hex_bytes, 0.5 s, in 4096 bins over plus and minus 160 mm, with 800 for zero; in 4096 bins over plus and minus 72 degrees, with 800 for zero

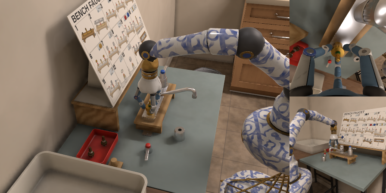R 5 759 912, 0 100 -1, 97 0 -25, 33, tips 0 -25 147, 21 13 147, -21 12 147. Base. Camera 871, -1 61 79, 100 2 0

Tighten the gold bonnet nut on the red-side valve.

8068027F57FF804571B4C8007BA8038338208077CD827806800800800
